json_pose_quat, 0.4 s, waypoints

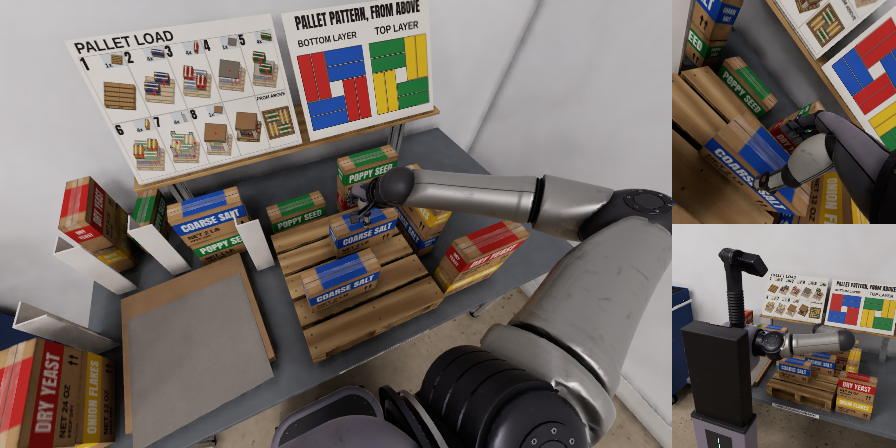R 489 -248 214, 1 3 -100, 100 2 1, 70, tips 13 -2 104, 17 81 106, 3 81 106, -11 81 103. Base. Head -23 53. Camera 119 -32 730, 56 -23 -80, -39 -92 0
{"arm": {"position": [0.489, -0.248, 0.214], "rotation": [0.008, -0.700, -0.714, -0.014], "gripper": 0.070, "thumb": [0.013, -0.002, 0.104], "index": [0.017, 0.081, 0.106], "middle": [0.003, 0.081, 0.106], "ring": [-0.011, 0.081, 0.103]}, "base": [0.000, 0.000, 0.000], "head": [-0.401, 0.921]}

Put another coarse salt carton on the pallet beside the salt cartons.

{"arm": {"position": [0.492, -0.098, 0.232], "rotation": [0.013, -0.704, -0.707, -0.067], "gripper": 0.075, "thumb": [0.013, -0.004, 0.104], "index": [0.017, 0.083, 0.105], "middle": [0.003, 0.083, 0.106], "ring": [-0.011, 0.084, 0.102]}}
